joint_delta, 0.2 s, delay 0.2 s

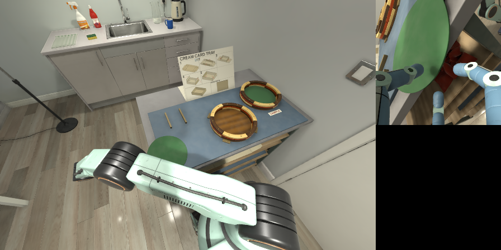R joints -52 74 58 -34 99 -24, 373 298 0, -1 -86 -51, -1 51 -86, 51, tips 0 -33 146, 29 17 146, -29 17 146. Torso joints 311. Base. Head -22 53. Camera 38 182 696, 56 -23 -80, -37 -93 0

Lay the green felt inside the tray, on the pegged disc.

R512480561492463518493t500503500i496497500m504498500 B500500500
